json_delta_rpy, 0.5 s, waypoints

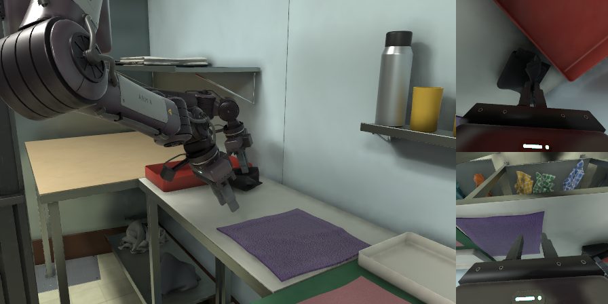R 337 -208 82, 45 -1 -89, 2 100 0, 36. L 583 65 57, 30 -6 -95, 76 62 20, 6. Base. Camera -83 -855 388, 53 82 -24, 84 -54 0

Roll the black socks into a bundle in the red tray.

{"right": {"position": {"x": -0.1, "y": 0.0, "z": -0.1}}, "left": {"position": {"x": 16.4, "y": 4.3, "z": -14.8}, "rotation": {"roll": -0.8, "pitch": -1.7, "yaw": 6.2}, "grip": 0.00}, "base": {"forward": 0.0, "left": -0.1, "turn_left": 0.0}}
